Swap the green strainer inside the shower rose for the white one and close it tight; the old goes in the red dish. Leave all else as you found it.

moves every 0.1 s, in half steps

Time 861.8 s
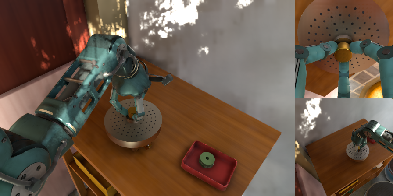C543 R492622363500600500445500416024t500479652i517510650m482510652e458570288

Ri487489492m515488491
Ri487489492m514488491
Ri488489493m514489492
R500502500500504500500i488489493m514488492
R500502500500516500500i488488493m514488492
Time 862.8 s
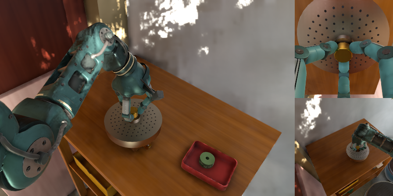C543 R492622363499600501402500481024t500479652i517510650m482510652e458569294

R501502502497608500500i488488493m514488492
R501502502497610500500i488488493m514488492
R501502502500610500500i488488493m514488492
R503502500500598500500i488488493m514488492
R503502500498558501500i488488493m514488492
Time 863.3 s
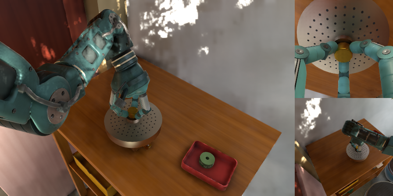C543 R492622363500600501427500568024t500480651i517510651m482510652e462562310

R503500500498520501500i488488493m514488492
Ri487488492m514488492
Ri488488492m514488491
R503502500500498500500t500510496i491491495m510491495
R503500500500496500500t500503499i497497499m503497499
R503496500500492500500t500499500i501500500m499500500
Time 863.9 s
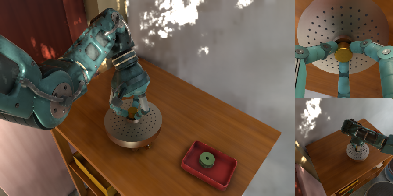C543 R492622363500600500429500571025t500479652i517510651m482511652e462560312

R503494500500486500500t500499500m499501500
R503494500501476502500t500498500i501501500m499501500
R500496500501448502500t500498499i501501499m499501499
R500498500500422500500
R499500498500414500500t500499500
